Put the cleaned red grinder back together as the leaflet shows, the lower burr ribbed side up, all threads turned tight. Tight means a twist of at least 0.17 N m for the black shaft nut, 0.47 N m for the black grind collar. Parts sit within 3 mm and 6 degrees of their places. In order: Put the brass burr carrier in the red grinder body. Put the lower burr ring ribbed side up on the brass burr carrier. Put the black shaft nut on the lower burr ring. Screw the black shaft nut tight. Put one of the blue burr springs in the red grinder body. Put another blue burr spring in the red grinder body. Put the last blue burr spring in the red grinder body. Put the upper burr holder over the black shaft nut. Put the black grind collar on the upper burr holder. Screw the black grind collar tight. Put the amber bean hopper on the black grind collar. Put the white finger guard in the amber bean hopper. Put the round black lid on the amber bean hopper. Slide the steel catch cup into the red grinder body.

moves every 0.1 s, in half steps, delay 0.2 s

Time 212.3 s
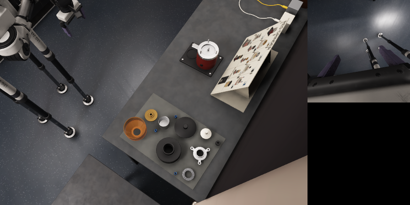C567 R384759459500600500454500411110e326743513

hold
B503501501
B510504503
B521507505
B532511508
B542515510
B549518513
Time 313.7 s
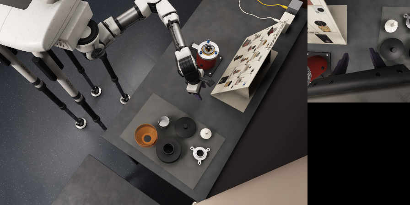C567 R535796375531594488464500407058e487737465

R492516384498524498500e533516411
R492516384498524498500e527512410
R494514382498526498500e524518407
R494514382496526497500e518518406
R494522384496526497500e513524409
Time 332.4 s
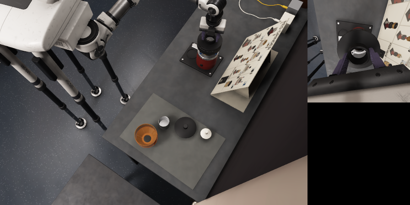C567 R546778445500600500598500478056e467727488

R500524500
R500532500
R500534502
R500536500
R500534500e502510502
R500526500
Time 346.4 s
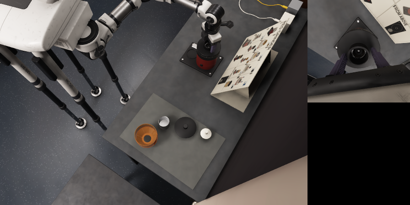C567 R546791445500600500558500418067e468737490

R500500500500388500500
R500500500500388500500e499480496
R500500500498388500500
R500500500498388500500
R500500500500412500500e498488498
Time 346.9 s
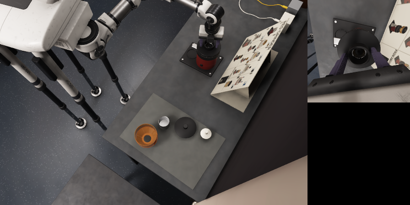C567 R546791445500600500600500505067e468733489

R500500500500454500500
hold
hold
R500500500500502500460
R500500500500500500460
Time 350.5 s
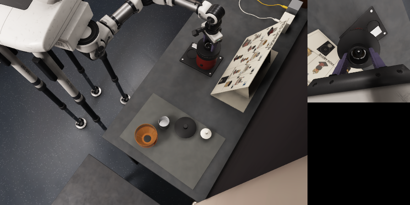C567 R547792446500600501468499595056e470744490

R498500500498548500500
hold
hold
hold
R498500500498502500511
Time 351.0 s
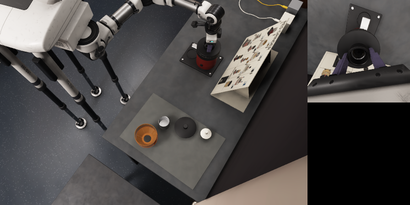C567 R547792446500600501508499600056e470745490

hold
hold
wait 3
R500500500500476500500
R500500500500432500500
R500500500500400500500e500494500
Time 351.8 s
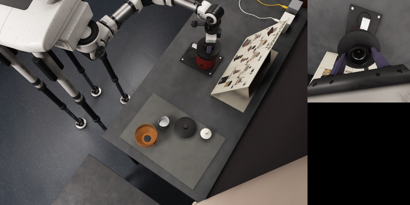C567 R546792445500600500507500600067e469745490

R500500500500390500500
R500498500500388500500e500492500
R500500500500388500500e500494500
R500500500500388500500e498488500
R500502500500388500500
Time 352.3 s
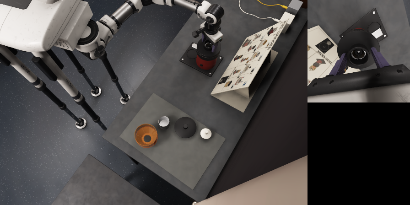C567 R546791445500600500420500560067e469744490

R500500500498386500500e498496502
R500498500498386500500
R500500500500388500500e500488498
R500500500500388500500
R500500500500388500500e500488498
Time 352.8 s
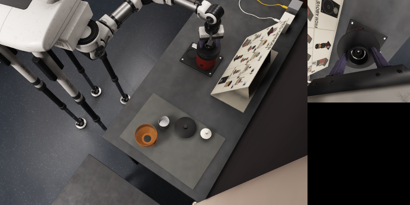C567 R546792446500600500407500464067e469742490

R500500500498388502500
R500500500498388500500e500492500
R500500500500388500500
R500500500500388500500e500488498
R500500498500388502500
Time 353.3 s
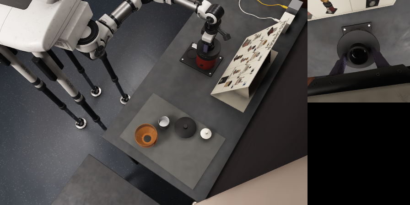C567 R546791446501600500471500404067e469740490

R500500500500386500500e498484498
R500500500500386500500
R500500502498388500500e496486501
R500500500498388500500
R500500500500388500500e496484499
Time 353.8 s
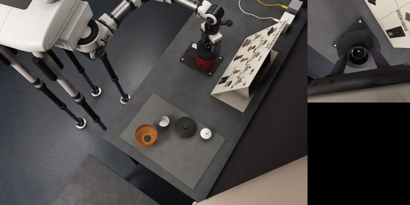C567 R546792445500600500573500432067e468737490

R500500500500388500500
R500498500500388500500
R500500500498388500500e498486498
R500500500500412500500
R500500500500454500500
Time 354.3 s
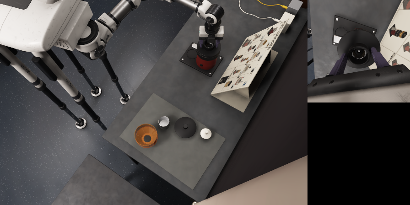C567 R546791445500600500599500515067e468734489

R500500500
hold
R500500500500500500460
R500500500500500500460
R500500500500500500460
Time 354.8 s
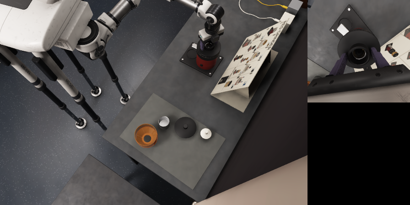C567 R546791445500600500590500544067e468733489

hold
hold
R500500500500502500460
R498500500500502500490
R498500500500500500490
R498500500500522500490
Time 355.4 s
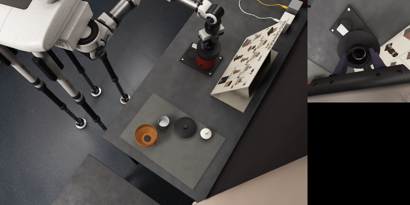C567 R547791446501600500590499544056e468733489

R498500498500564500500e502506500
R498500498500594500500
R498500500500606500500e502512502
R498500500500608500500
R498500500500608500500e502512502
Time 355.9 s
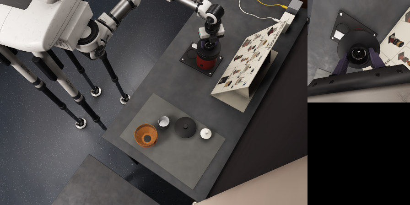C567 R547792446500600500599500489056e468735489

R498500500500608500500
R498500498502608500500e502512500
R498500500502608500500
R498500500502606500500e500504500
R498500500500606500500
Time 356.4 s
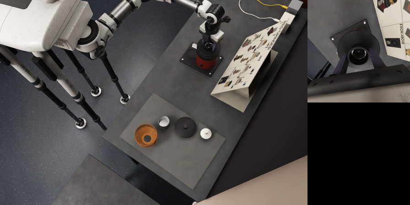C567 R547792446500600500556500417056e469739490

R498500500500608498500
R498500500500608498500e500506502
R498500500500606498500
R498500500500606498500
R498500500500608498500e500508502
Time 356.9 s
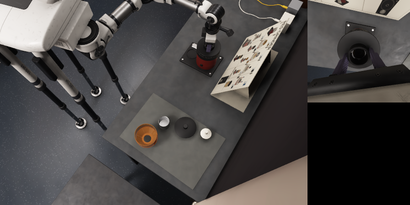C567 R547792445500600500465500406056e469740490

R498500500500608498500
R498500500500606498500e497506504
R498500500500606498500
R498500500500608498500e497506504
R498500500500608498500
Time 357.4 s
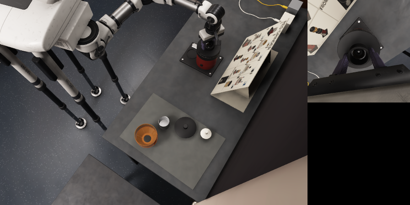C567 R547792445500600500404499473056e469743490

R498500500500608498500e497504504
R498500500500600498500
R498500500500586498500
R500500500500570498500e495500503
R500500500498554498500
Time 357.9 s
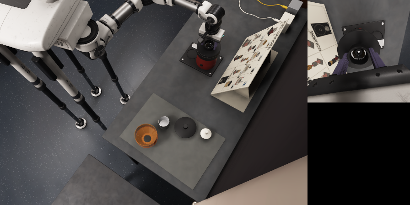C567 R546792445499600500420499560056e470744490

R500500500498538498500
hold
hold
hold
R498500500500508500512
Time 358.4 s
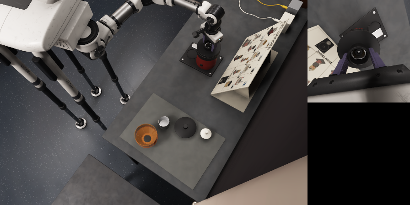C567 R547792446500600500442500581056e469744490

hold
hold
hold
hold
hold
hold
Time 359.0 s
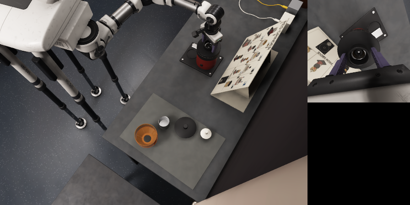C567 R546792445500600500444500583068e469744490

hold
R500478500
R497456495500498500500
R481448475498490500500
R461458451496480497460e491474504
R445480429495474497500e488488510
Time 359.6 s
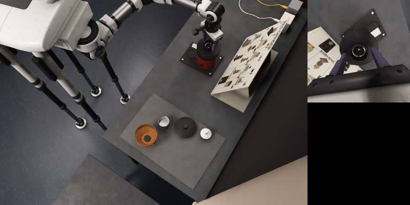C567 R545785443500600500442500582068e469741490

R436500417494470499500e492498507
R433516412492466498500e497506504
R433518410492466498500e500508502
R431516410492466500500e505504497
R431514412492466500500e510504492
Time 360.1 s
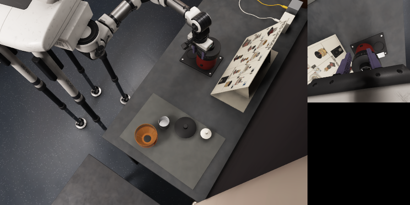C567 R528785420505600495421507560028e467740491

R431514412492466500500e515500485
R431514412492468500500e521498478
R431516412492468500500e524496474
R431516412492466500500e529498467
R433516412491466502500e532494464
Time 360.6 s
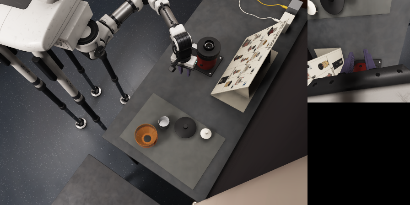C567 R512788399507599490408510537028e472740487

R433514412491466502500
R431514412489466502500
R431514412489466502500
R431516412491468502500e543490431
R433514412491468502500e543486423
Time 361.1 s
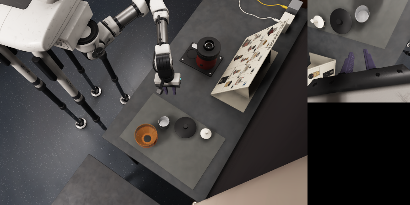C567 R494792376510598485401511506028e482739474

R433514412489466502500e540488416
R431514412489466504500e538492408
R431516412489468504500e535496401
R431514412489468504500e530498394
R433514412489468504500e524500386
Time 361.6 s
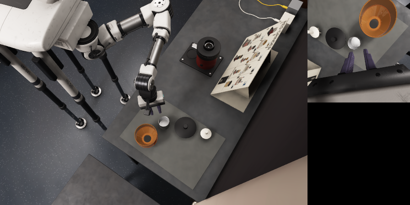C567 R477796353513597480403509476028e492736451

R433514412489468504500e518500385
R436514417489468504500e508504383
R440514424491470504500e504510395
R457518444493480505500e500512424
R474522466495488503500
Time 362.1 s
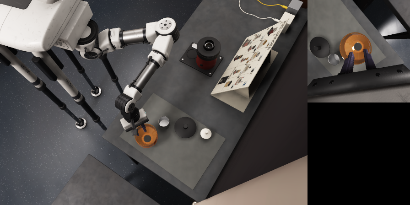C567 R459800329517596476415502448028e496736421

R491516486
R496506497
hold
hold
R500516500
R500532498
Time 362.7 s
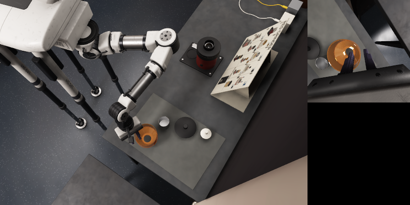C567 R456803326517595475417500445028e496738415

R500542498
R500540500
R498536502e502514498
R498528500
R500516500
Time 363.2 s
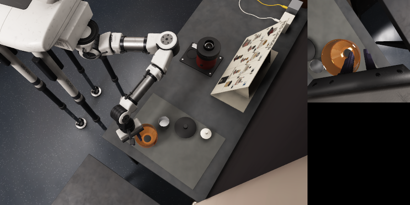C567 R457811326517595475417500445028e497743414

hold
hold
R500500500500500500472
hold
hold
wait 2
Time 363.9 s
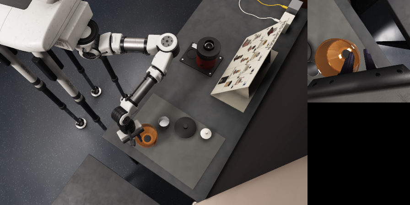C567 R456814326517595475417500445028e497744414

hold
hold
hold
hold
hold
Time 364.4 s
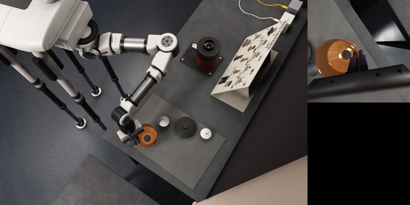C567 R457814326517595475417501445004e497744414

R500478500
R502454502
R510426510500496500500e499460524
R522412523500492500500e496452538
R542420545502486502500e496458567
R558440565502480502500e497472593
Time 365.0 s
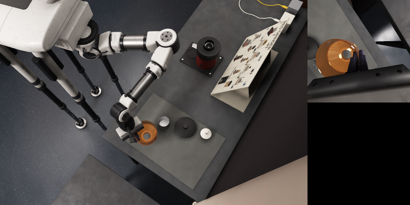C567 R459801328517595475418500443004e496737419

R572458576502476502500e491480602
R575466581504474503500
R575470583504474501500
R575470583502474500500
R575472583502474500500e470492596
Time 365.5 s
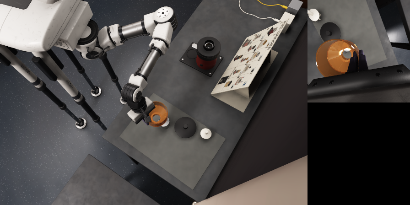C567 R476789348520596481432499427004e493732444

R575470581502474500500e465488587
R575470583502474500500e462492582
R575470583502474500500e462496576
R575472583502474500500e461496567
R575470581502474498500e463496560
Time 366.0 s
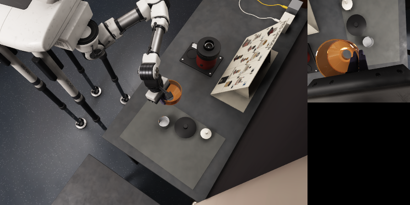C567 R497781372523597487453499412004e484731467

R575470581502474498500e462492555
R575470583502474498500e463494548
R575470583500474498500e465494542
R575470583500474498500e468494536
R575470583500474498500e471492531
